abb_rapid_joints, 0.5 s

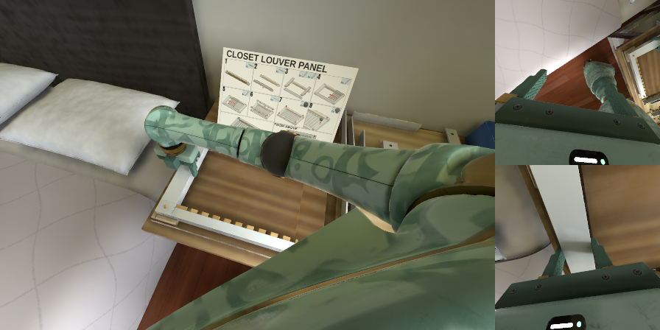R joints 55 -1 -56 57 74 -110 125, 525 -29 832, 1 -1 -100, -70 -71 0, 48. L joints 117 -23 77 100 -64 -135 -32, 392 413 1248, 0 0 -100, 0 -100 0, 110. Torso joints 369. Base. Head -28 56. Camera 118 -33 1394, 49 -26 -83, -47 -88 0
T_ROB_R: MoveAbsJ [55.4,-0.5,-56.2,56.8,73.6,-110.0,124.7], vmax, fine, tool0;
T_ROB_R: g_MoveTo 47.9;
T_ROB_L: MoveAbsJ [116.8,-23.1,77.2,100.0,-63.6,-135.1,-32.2], vmax, fine, tool0;
T_ROB_L: g_MoveTo 110.0;
Set_torso [369.3];
Set_base [0.0,0.0,0.0];
Set_head [-27.9,56.1];

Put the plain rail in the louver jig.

T_ROB_R: MoveAbsJ [55.3,-0.7,-56.0,55.0,73.2,-108.1,122.5], vmax, fine, tool0;
T_ROB_R: g_MoveTo 62.9;
